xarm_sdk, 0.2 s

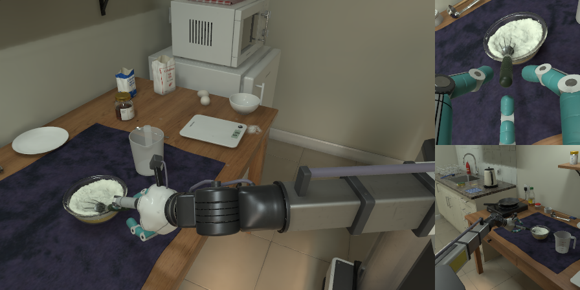R 345 -756 124, -14 -85 -50, -57 48 -66, 40, tips 0 -27 146, 24 14 146, -25 14 146. Camera 695 -427 598, -77 -31 -56, -40 92 5
arm.set_servo_cartesian([345.0, -756.3, 124.5, -127.1, -33.8, -166.5])
arm.set_gripper_position(239)
arm.move_thumb(0.0, -27.3, 146.3)
arm.move_index(24.3, 14.1, 146.4)
arm.move_middle(-24.6, 14.3, 146.2)

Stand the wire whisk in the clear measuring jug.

arm.set_servo_cartesian([343.9, -772.5, 114.8, -129.8, -32.7, -164.9])
arm.set_gripper_position(209)
arm.move_thumb(0.0, -24.1, 145.8)
arm.move_index(21.3, 11.9, 145.5)
arm.move_middle(-21.6, 12.1, 145.3)
